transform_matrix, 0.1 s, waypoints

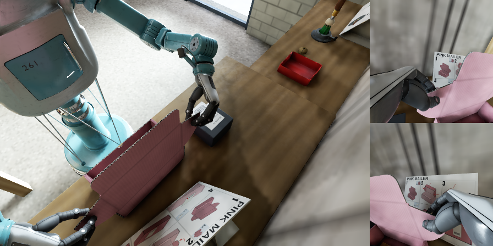R 661 -194 994, 1 79 -62, 100 -2 0, 10, tips 16 34 125, 21 60 125, 4 58 126. L 666 169 994, -1 -79 -61, -100 2 0, 9, tips 16 -35 124, 21 -58 125, 4 -60 125. Base. Camera 880 -97 1516, -36 39 -85, 75 67 -1
right matrix: 0.008 1.000 0.015 0.661 0.616 -0.017 0.787 -0.194 0.788 0.003 -0.616 0.994; gripper: 0.010; thumb: 0.016 0.034 0.125; index: 0.021 0.060 0.125; middle: 0.004 0.058 0.126
left matrix: -0.010 -1.000 -0.012 0.666 -0.614 0.015 -0.789 0.169 0.789 -0.001 -0.614 0.994; gripper: 0.009; thumb: 0.016 -0.035 0.124; index: 0.021 -0.058 0.125; middle: 0.004 -0.060 0.125
base: 0.000 0.000 0.000

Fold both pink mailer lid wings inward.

right matrix: 0.008 1.000 0.015 0.660 0.616 -0.017 0.788 -0.193 0.788 0.003 -0.616 0.993; gripper: 0.001; thumb: 0.015 0.039 0.125; index: 0.021 0.055 0.125; middle: 0.004 0.052 0.126
left matrix: -0.010 -1.000 -0.011 0.666 -0.614 0.015 -0.789 0.167 0.789 -0.001 -0.614 0.993; gripper: 0.001; thumb: 0.016 -0.039 0.125; index: 0.021 -0.054 0.125; middle: 0.004 -0.055 0.125
